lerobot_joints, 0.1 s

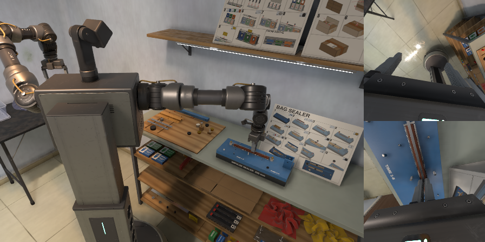R joints 71 108 -100 87 -62 7 19, 162 -748 83, 0 0 -100, 78 -62 0, 5. L joints 136 37 -135 93 -75 34 136, 534 380 359, 0 0 -100, 0 -100 0, 110. Torso joints 805. Base. Camera -819 -331 864, 86 -2 -52, -3 -100 -1
{"right_j1.pos": 70.7, "right_j2.pos": 107.8, "right_j3.pos": -100.1, "right_j4.pos": 87.4, "right_j5.pos": -61.5, "right_j6.pos": 6.9, "right_j7.pos": 19.3, "right_grip.pos": 4, "left_j1.pos": 136.0, "left_j2.pos": 37.1, "left_j3.pos": -134.8, "left_j4.pos": 93.0, "left_j5.pos": -75.2, "left_j6.pos": 34.3, "left_j7.pos": 136.0, "left_grip.pos": 100, "t1.pos": 805.4, "forward.pos": 0.0, "left.pos": 0.0, "turn_left.pos": 0.0}

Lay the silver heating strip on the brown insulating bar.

{"right_j1.pos": 70.7, "right_j2.pos": 107.7, "right_j3.pos": -100.9, "right_j4.pos": 87.5, "right_j5.pos": -60.6, "right_j6.pos": 6.8, "right_j7.pos": 19.5, "right_grip.pos": 6, "left_j1.pos": 136.1, "left_j2.pos": 37.2, "left_j3.pos": -134.8, "left_j4.pos": 93.1, "left_j5.pos": -75.2, "left_j6.pos": 34.3, "left_j7.pos": 136.0, "left_grip.pos": 100, "t1.pos": 805.5, "forward.pos": 0.0, "left.pos": 0.0, "turn_left.pos": 0.0}
